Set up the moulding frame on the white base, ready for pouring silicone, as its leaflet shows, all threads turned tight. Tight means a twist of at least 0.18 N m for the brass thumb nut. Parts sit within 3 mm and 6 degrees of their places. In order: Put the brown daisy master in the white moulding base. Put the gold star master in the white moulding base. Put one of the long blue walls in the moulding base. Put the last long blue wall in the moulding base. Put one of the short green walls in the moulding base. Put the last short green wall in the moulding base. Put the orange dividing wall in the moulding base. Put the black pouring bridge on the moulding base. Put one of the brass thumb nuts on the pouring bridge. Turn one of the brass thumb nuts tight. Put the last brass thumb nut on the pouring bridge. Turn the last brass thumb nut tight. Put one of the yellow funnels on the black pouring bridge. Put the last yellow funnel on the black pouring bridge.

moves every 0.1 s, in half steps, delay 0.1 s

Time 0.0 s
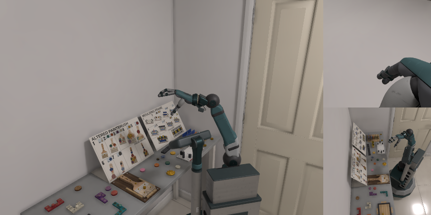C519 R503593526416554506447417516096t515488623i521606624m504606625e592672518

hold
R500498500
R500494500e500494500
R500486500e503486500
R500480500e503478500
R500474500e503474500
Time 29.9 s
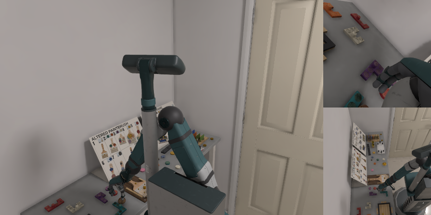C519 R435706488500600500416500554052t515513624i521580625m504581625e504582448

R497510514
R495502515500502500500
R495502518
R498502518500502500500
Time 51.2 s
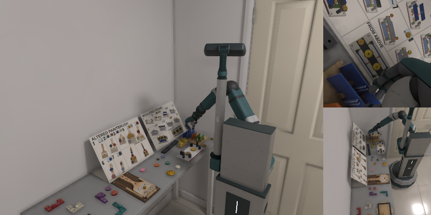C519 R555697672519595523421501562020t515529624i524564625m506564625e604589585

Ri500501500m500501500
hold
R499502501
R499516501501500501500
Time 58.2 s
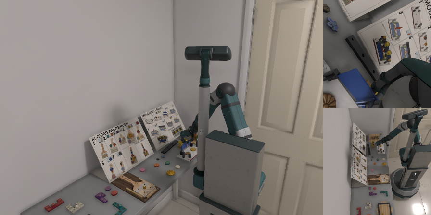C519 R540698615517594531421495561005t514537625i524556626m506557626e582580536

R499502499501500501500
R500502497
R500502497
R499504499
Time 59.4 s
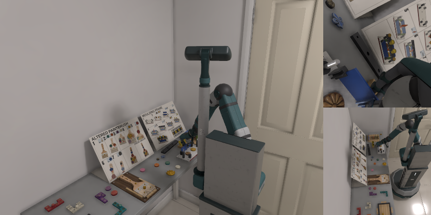C519 R539703615517593531421494561005t514537625i524556626m506557626e580583539

hold
R500502500
hold
hold
Rt501505499i500497499m500497499
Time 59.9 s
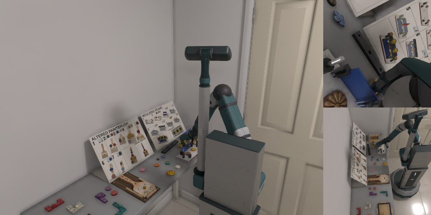C519 R539705615517593531421494561005t514536625i524556626m506557626e579583540

Rt500502500i500499500m500499500
Rt500499500i500501500m500501500
Rt500497500i500503500m500503500
Rt500495500i500505500m500505500
Rt500493499i500508499m500507499
Rt501495500i500506500
Rt501498500i500503500m500503500
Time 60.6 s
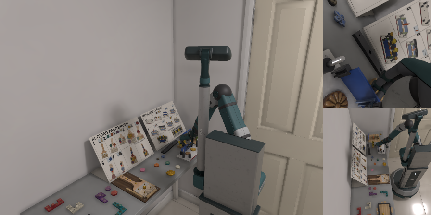C519 R539705615517593531421494561018t514530625i524563625m506563625e579583540

R500496500
R500482500
R499468501499500499500t500499500i500501500
R494462508
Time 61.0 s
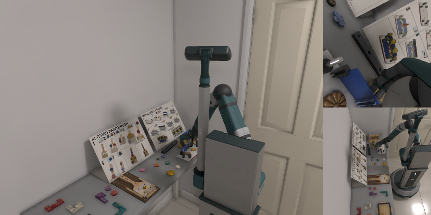C519 R539702615517593531421494561021t515529625i524564626m506565625e581582538

R486462521499498499500
R476472539499496496500
R465484554499496496500
R456490567499496496500
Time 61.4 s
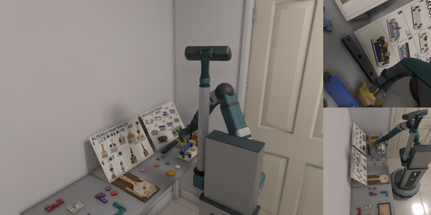C519 R535696621519593531420496560022t515528625i524565626m506565625e580583539

R453488570499494496500
R461488558499496496500
R474492537500496497500
R488496516
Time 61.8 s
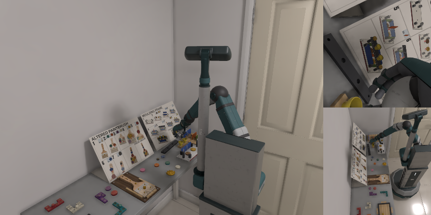C519 R527694635521593530418500557022t515528625i524565626m506565625e575588546

R496498504
hold
hold
hold
hold
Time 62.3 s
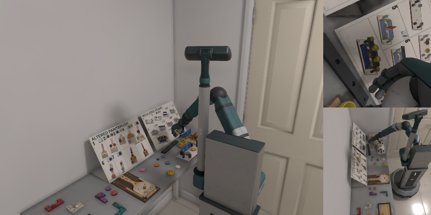C519 R526693636521593530417500556022t515528625i524565626m506565625e575588546

B504500500
B516500500
B531500500
B544500500
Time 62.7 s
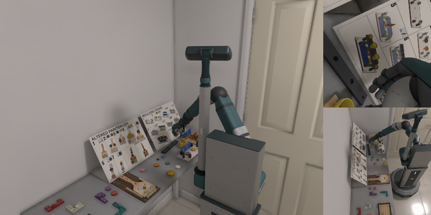C519 R530693641521593531417500556022t515528625i524565626m506565625e579588552

B551500501
B551500501
B544500501
B531500500
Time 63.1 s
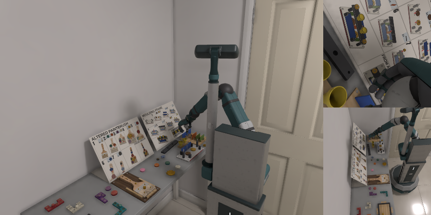C519 R543693658520593530417500556022t515528625i524565626m506565625e592588568

B516500500
hold
hold
hold
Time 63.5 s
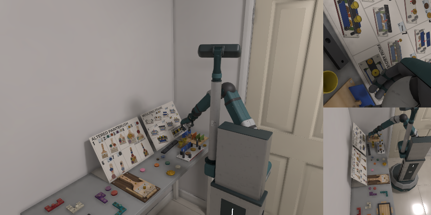C519 R545693660521593530417500556022t515528625i524565626m506565625e595588571

hold
R503502524500502500500
R506502548500506500500
R510506570500508500500
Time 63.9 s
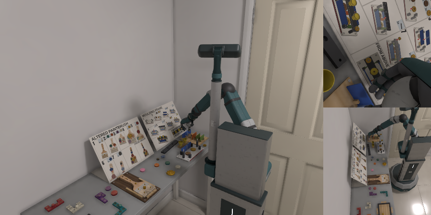C519 R546694666521593530418500558022t515528625i524565626m506565625e594591574

R512508576500508500500
R509512554500506500500
R506516527
R502512509
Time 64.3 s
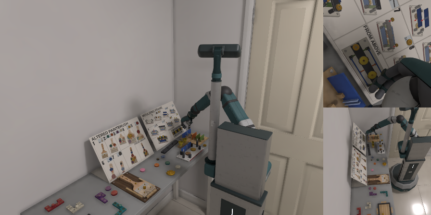C519 R547696677523593528421501561022t515528625i524565626m506565625e593597581

hold
hold
hold
R500514500
R500528500501500501500
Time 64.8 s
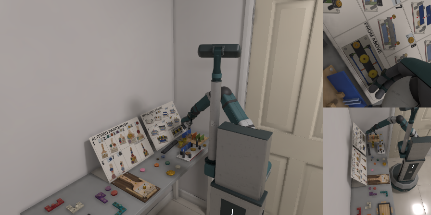C519 R547697677523593529421500561022t515528625i524565626m506565625e593598582

R499532501
R499528499
R500524497
R501518499t500507500i500494500m500495500
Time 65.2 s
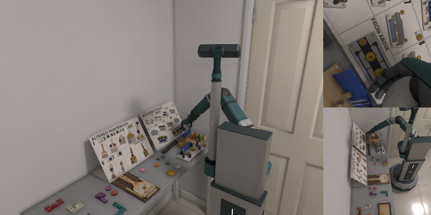C519 R547704677522593529421500561022t515528625i524565626m506565625e592601584

R500510500
R500506500t500507500i500494500m500494500
Rt500506500i500494500m500494500
Rt500506500i500494500m500494500
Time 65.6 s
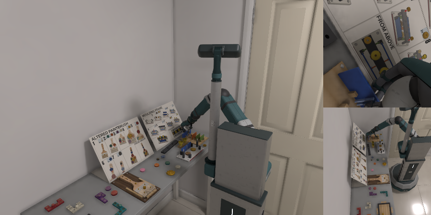C519 R547706677522593529421499561011t515534625i524560626m506560626e591601585

Rt500501499i500493499m500499499
Rt500505498i499498499m500498499
R500496500t501510496i499497498m500497498
R500480500
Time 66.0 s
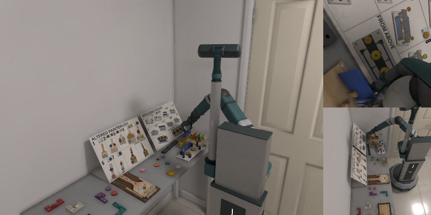C519 R547706677522593529421499561006t515535625i524556626m506557625e591601585

R501460499499502501500t501509498
R503450497491510505500t500508498
R506450495483518508500
R510442491472532514500
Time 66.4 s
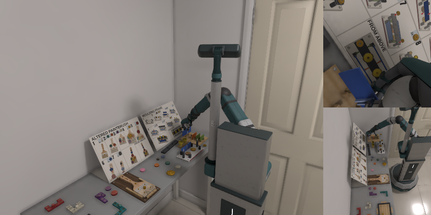C519 R547698677521595524424500565005t515537625i524557626m507557626e593597582

R513436485464546517500
R518446481460552518500
R521464478460556515500
R524480476461558514500
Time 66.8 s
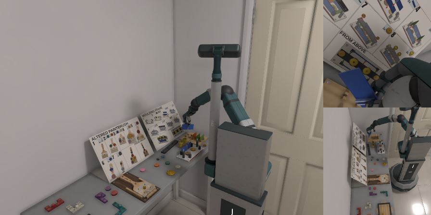C519 R550687672512599492450513585005t515537625i524557625m507557626e596595580

R524490470461560511500
R525496469461562508500
R525498469464564506500
R527500467467564503500
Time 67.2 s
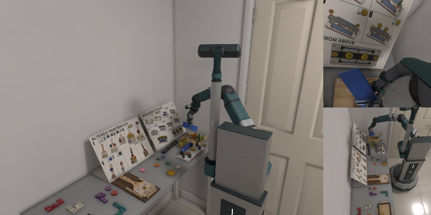C519 R554684664493593463490536593005t515537625i524557625m507557626e597595581

R526498466467564500500
R526498466468564497500
R524500464469564493500
R526498463469564490500
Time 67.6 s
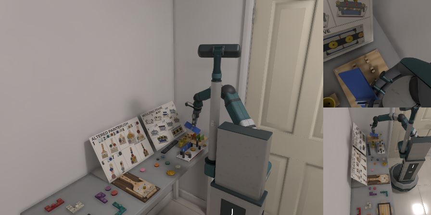C519 R559684656472582451533556576005t515537625i524557625m507557626e599594581

R524498461471564486500
R524498461474564483500
R523498460474564480500t502508498m499496498
R522496458474562475500
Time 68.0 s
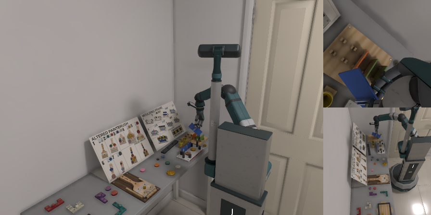C519 R564683648456576452568563538005t515537625i524557625m507557626e599594581

R520498457474562472500
R519498458477560469500
R519496458479558465500
R516494458479556462500
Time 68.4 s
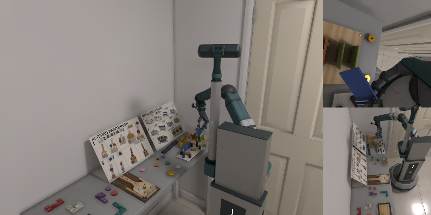C519 R569682639452579461587549491005t516537625i524557626m506557625e599594581

R516494461481556458500
R511494465482552454500
R508492471485546454500
R505494479487534463500
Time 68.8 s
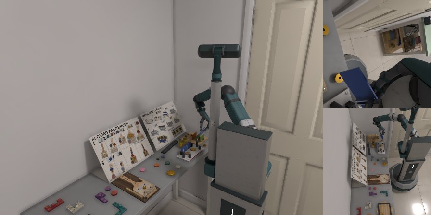C519 R572681632464588467585516451005t516537625i524557626m506557625e596597583

R505496487491522473500
R503498494495512486500
hold
hold
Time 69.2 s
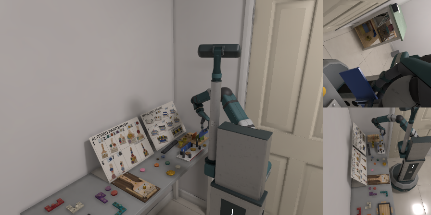C519 R574680630475591468579500438005t516537625i524557626m506557625e595599585

hold
Rt500508498
hold
R499500499
hold
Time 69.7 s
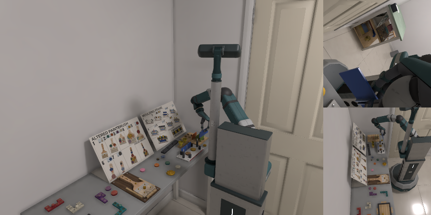C519 R574680629475591467579500438005t515537625i524557626m506557625e595599585

hold
hold
B496500500
B485500500
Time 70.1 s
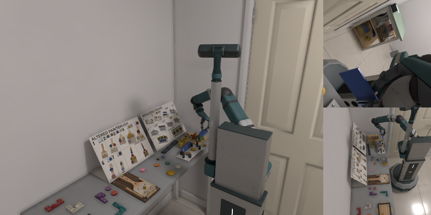C519 R573680629475591467579500438005t515537625i524557626m506557625e595599584

B469500501
B455500501
B448500501
B448500501
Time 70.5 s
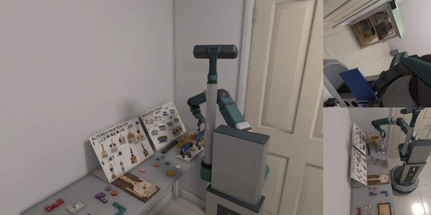C519 R562680615475591467579500439005t515537625i524557626m506557625e584599571

B454500501
B466500500
B481500500
hold
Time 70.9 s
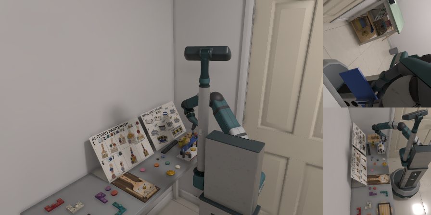C519 R552680603475591467579500439005t515537625i524557626m506557625e574599559

hold
hold
hold
hold
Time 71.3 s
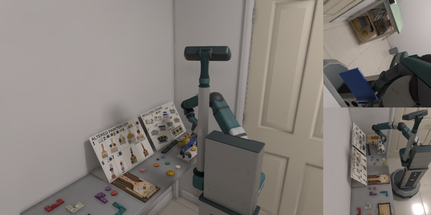C519 R553680603475591467579500439005t515537625i524557626m506557625e574599559

hold
R503516503
R507534505
R508550506499502501500t500508497i499495499m500497499
